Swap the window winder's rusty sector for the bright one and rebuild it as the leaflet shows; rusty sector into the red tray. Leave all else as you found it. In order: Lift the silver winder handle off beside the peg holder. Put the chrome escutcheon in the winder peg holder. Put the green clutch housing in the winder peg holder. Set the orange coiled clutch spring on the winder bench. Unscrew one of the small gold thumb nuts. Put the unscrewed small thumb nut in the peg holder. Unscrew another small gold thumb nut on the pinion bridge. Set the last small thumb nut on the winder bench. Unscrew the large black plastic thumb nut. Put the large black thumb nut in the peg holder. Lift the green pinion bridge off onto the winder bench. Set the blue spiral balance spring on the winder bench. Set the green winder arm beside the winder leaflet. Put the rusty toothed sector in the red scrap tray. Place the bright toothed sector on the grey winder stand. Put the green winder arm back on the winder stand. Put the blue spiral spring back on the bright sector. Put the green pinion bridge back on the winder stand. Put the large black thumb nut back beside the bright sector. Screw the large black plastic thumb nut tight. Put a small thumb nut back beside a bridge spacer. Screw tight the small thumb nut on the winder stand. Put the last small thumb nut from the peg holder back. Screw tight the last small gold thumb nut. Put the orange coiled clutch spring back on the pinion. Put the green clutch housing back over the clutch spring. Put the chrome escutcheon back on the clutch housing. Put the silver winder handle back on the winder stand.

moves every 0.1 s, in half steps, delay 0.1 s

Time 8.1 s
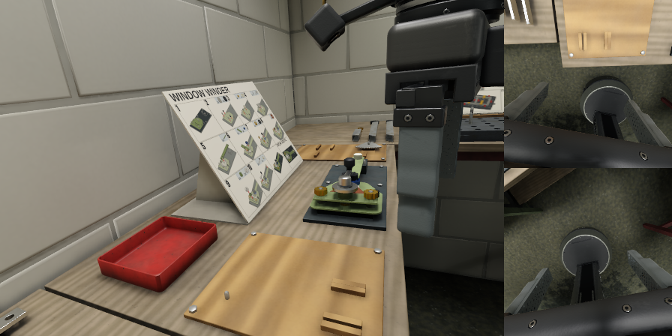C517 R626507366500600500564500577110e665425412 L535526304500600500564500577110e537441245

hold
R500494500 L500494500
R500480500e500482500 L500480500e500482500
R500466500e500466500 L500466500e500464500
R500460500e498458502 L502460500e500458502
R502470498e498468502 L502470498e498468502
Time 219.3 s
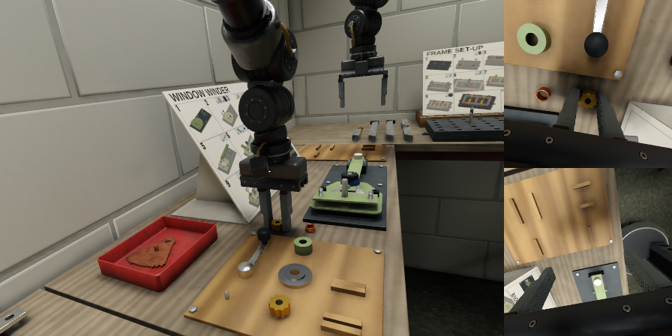C517 R580525462500600500591500458100e636434474 L505565368500600500412500548023e491457322

hold
L502482500500490500500
L506468501500476500500
L511466505500450500500
L515476507500426500500
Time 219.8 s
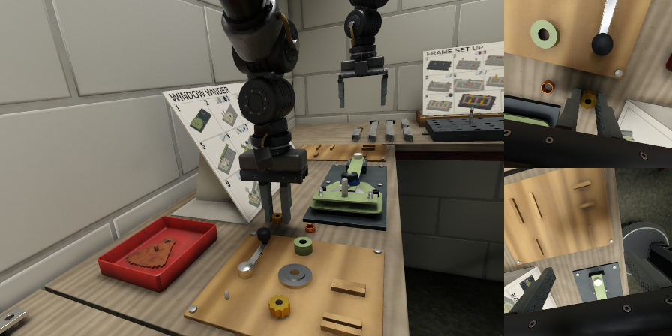C517 R580525462500600500591500458100e636434474 L506561368500600500407500538022e491455321

L519482508500412500500
L519486508500408500500e501504504
L519488508500406500500e503502507
L521488509500406500500
L521488509500406500500
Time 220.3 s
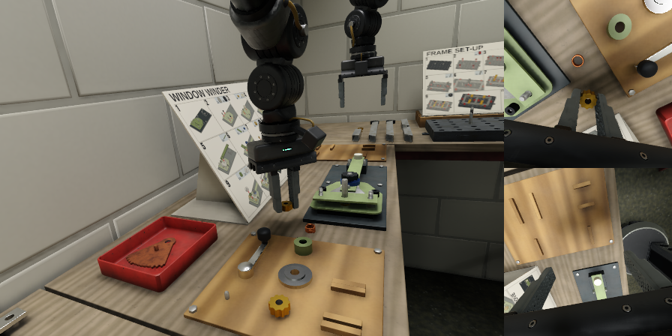C517 R580525462500600500591500458100e636434474 L511557370500600500408500461022e491455321

L521486509500404500500
L519486508500406500500
L519486508500406502500
L521488509500406500500e507504514
L521488509500404500500e506500512
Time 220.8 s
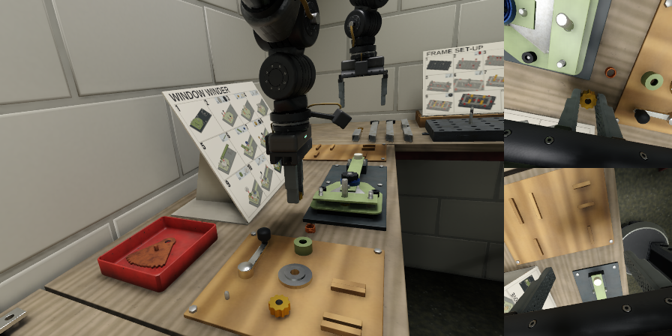C517 R580525462500600500591500458100e636434474 L516553372500600500468500405022e491458323

L519486508500404500500e509492514
L519486508500406500500e513480517
L521486509500408500500e509488514
L521488507498406500500e509492514
L521488507498404500500e513484517
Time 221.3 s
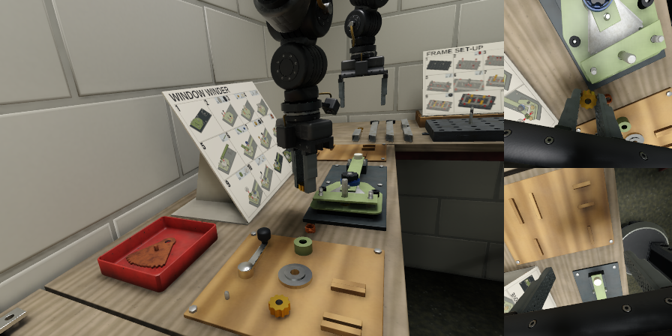C517 R580525462500600500591500458100e636434474 L521550375500600500549500413022e493456327

L519486508500406500500e513480515
L519486508500404500500e506494510
L519488508500406500500e510490512
L519488508500408500500e513482515
L519490508500414500500e513488515
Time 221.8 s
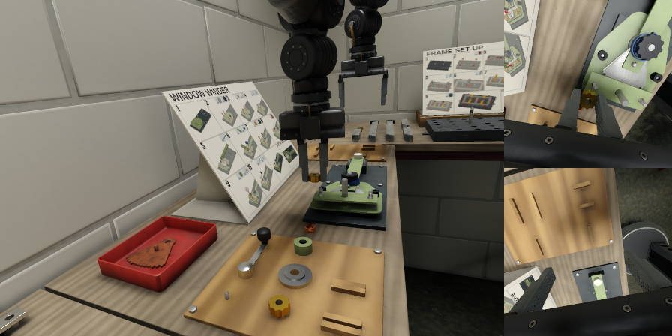C517 R580525462500600500591500458100e636434474 L526547377500600499598500479022e496453330

L515502507500434500500
L509514504500456500500
L504516501500478500500
L500512500
L498510498
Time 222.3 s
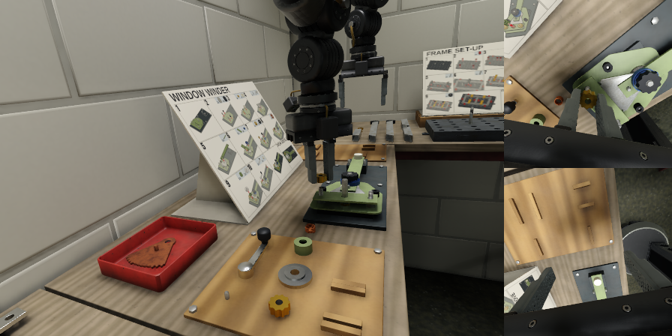C517 R580525462500600500591500458100e636434474 L529548378500600499597500523022e497454333

L500510498
hold
hold
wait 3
L500500500
L500504500502498500500
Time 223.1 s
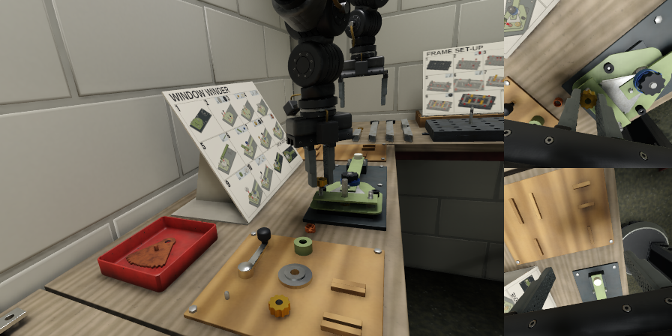C517 R580525462500600500591500458100e636434474 L529550378500600499597500522022e497455333

L500506500
L500506498
L500504498
L500506500
L500508500
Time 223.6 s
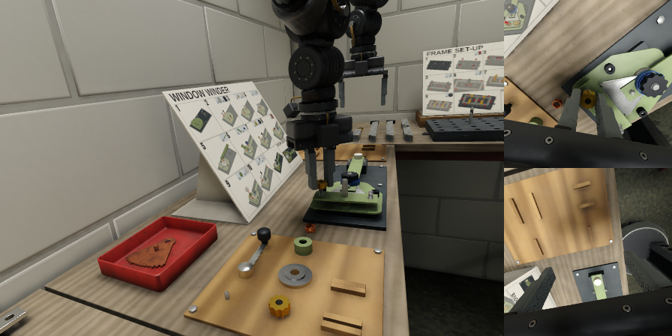C517 R580525462500600500591500458100e636434474 L528551378500600500597500523022e497456333

L500510500
L500510500
L500510500
hold
hold
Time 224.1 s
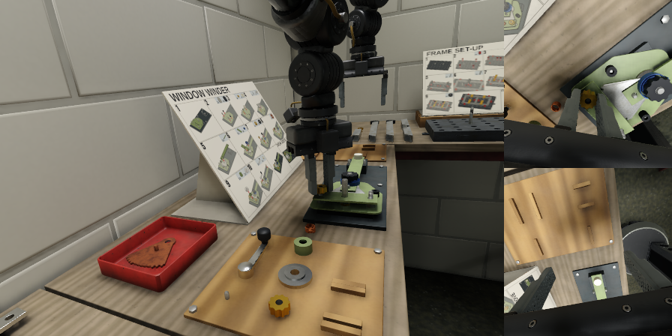C517 R580525462500600500591500458100e636434474 L528554378500600500597500523022e497458333

hold
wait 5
L500500500498550500500
L500500500498598500500
L500500500500622500500e507480506
L500500500500626500500
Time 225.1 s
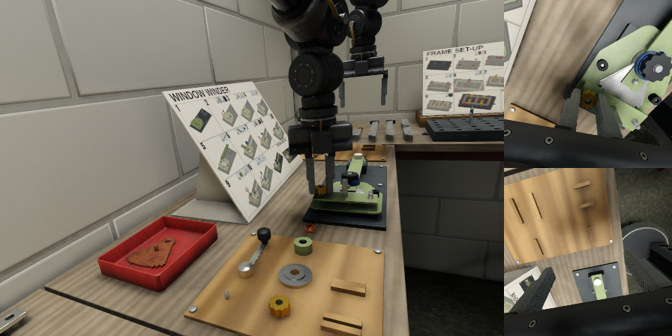C517 R580525462500600500591500458100e636434474 L528554378500600500598500480022e497457334

L500500500500624500500
L500500500500624500500e509476506
L500500500500624500500
L500500500500626500500
L500500500500626500500e511478507
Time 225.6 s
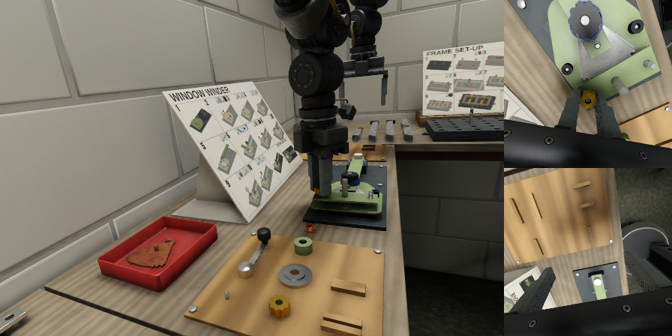C517 R580525462500600500591500458100e636434474 L528554378500600500525500403022e499452336

L500500500500626500500
L500500500500624500500
L500500500500624500500e511478507
L500500500500624500500
L500500500500626500500
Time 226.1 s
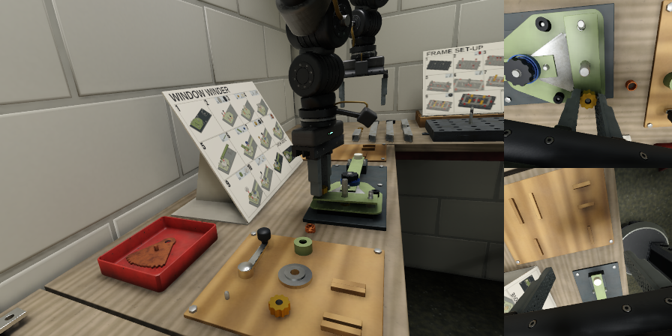C517 R580525462500600500591500458100e636434474 L528554378500600500425500434022e502447337

L500500500498626500500e516478510
L500500500498626500500e509488506
L500500500500624500500
L500500500500626500500
L500500500498624500500e498504500
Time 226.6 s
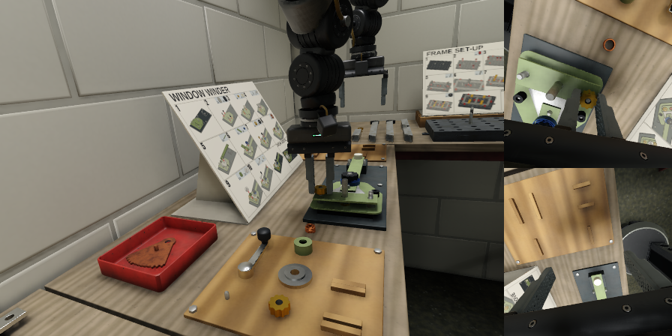C517 R580525462500600500591500458100e636434474 L528554378500600500408500538022e505443339

L500500500498626500500
L500500500500624498500e497502497
L500500498500624498500e497502497
L500500498498624500500
L500500498498616498500
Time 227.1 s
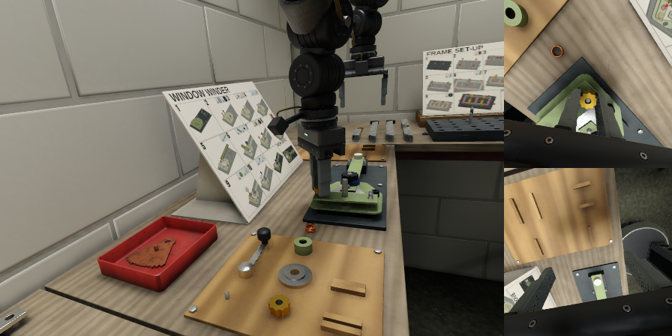C517 R580525462500600500591500458100e636434474 L529554378500600500494500600022e505443339

L500500498498576498500
L500500500498532500500
hold
hold
L500500500500500500510
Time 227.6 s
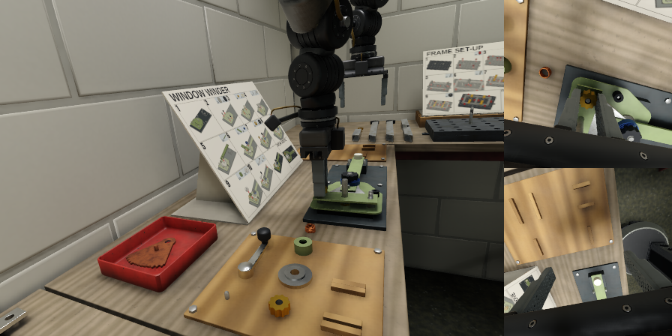C517 R580525462500600500591500458100e636434474 L529554378500600500538500593022e506441340

hold
hold
hold
L500500498500492500500
L500500498500454500500
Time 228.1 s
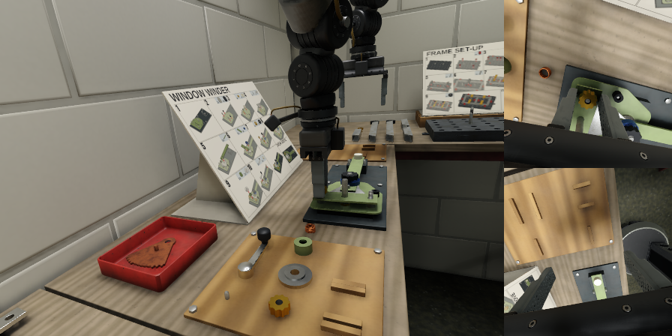C517 R580525462500600500591500458100e636434474 L528554378500600500538500593032e506441340

L500500500500412500500
L500500500500388502500
L500500500500382502500
L500500500500380500500e489516493
L500500500500384500500
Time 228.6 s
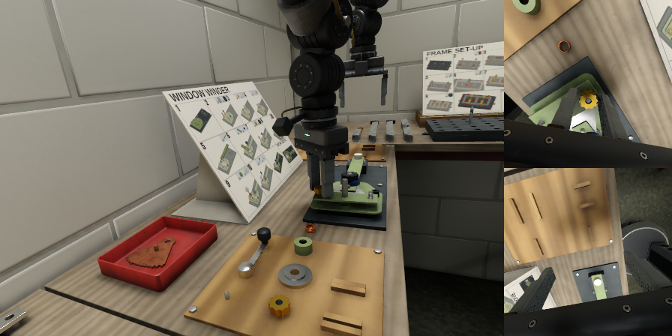C517 R580525462500600500591500458100e636434474 L529554378500600500456500590032e503446338

L500498500500384500500
L500500500500384500500
L500500500500382500500
L500500500500382502500e491516494
L500500500500382502500
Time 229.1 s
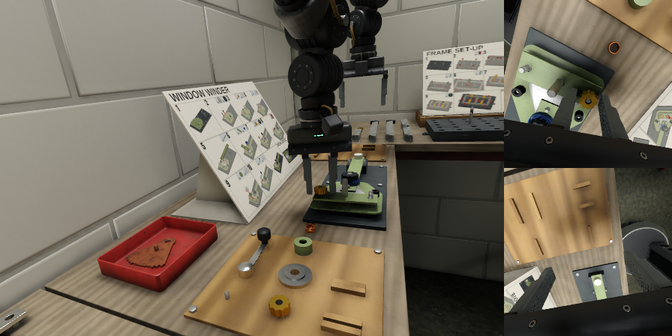C517 R580525462500600500591500458100e636434474 L529554378501600500400501508032e500451336

L500500498500382502500
L502500500500382500500e491518494
L500500500500382500500
L500500500500382500500
L500500498500382500500e497516497
